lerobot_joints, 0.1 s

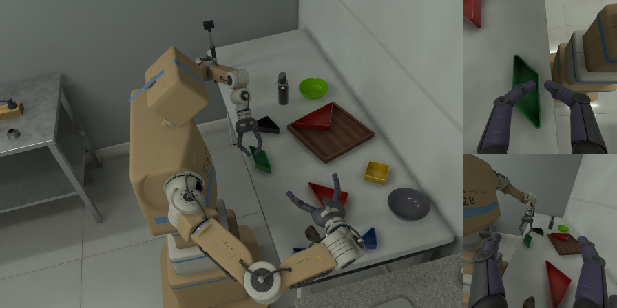R joints 74 60 -61 79 -61 70 121, 410 -233 305, -10 99 -7, 99 11 13, 126, tips 0 -74 146, 0 74 147. L joints 48 58 -51 131 -71 -2 154, 286 174 66, 2 -59 -81, -100 -4 0, 13, tips 0 15 146, 0 -14 147. Torso joints 423. Base. Camera 152 -960 1290, 3 68 -73, 98 -16 -11
{"right_j1.pos": 74.0, "right_j2.pos": 59.6, "right_j3.pos": -60.9, "right_j4.pos": 79.3, "right_j5.pos": -60.9, "right_j6.pos": 69.9, "right_j7.pos": 121.4, "right_grip.pos": 100, "right_thumb_x.pos": 0.0, "right_thumb_y.pos": -74.4, "right_thumb_z.pos": 146.1, "right_index_x.pos": 0.0, "right_index_y.pos": 73.6, "right_index_z.pos": 146.7, "left_j1.pos": 48.0, "left_j2.pos": 58.0, "left_j3.pos": -51.2, "left_j4.pos": 130.9, "left_j5.pos": -70.5, "left_j6.pos": -2.4, "left_j7.pos": 153.9, "left_grip.pos": 10, "left_thumb_x.pos": 0.0, "left_thumb_y.pos": 15.3, "left_thumb_z.pos": 145.7, "left_index_x.pos": 0.0, "left_index_y.pos": -14.3, "left_index_z.pos": 146.9, "t1.pos": 422.7, "forward.pos": 0.0, "left.pos": 0.0, "turn_left.pos": 0.0}

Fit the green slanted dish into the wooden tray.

{"right_j1.pos": 74.0, "right_j2.pos": 59.6, "right_j3.pos": -60.9, "right_j4.pos": 79.3, "right_j5.pos": -60.9, "right_j6.pos": 69.9, "right_j7.pos": 121.4, "right_grip.pos": 100, "right_thumb_x.pos": 0.0, "right_thumb_y.pos": -74.4, "right_thumb_z.pos": 146.1, "right_index_x.pos": 0.0, "right_index_y.pos": 73.6, "right_index_z.pos": 146.8, "left_j1.pos": 45.1, "left_j2.pos": 57.4, "left_j3.pos": -52.2, "left_j4.pos": 128.3, "left_j5.pos": -68.5, "left_j6.pos": -4.7, "left_j7.pos": 149.7, "left_grip.pos": 10, "left_thumb_x.pos": 0.0, "left_thumb_y.pos": 16.1, "left_thumb_z.pos": 145.6, "left_index_x.pos": 0.0, "left_index_y.pos": -14.3, "left_index_z.pos": 147.0, "t1.pos": 422.6, "forward.pos": 0.0, "left.pos": 0.0, "turn_left.pos": 0.0}
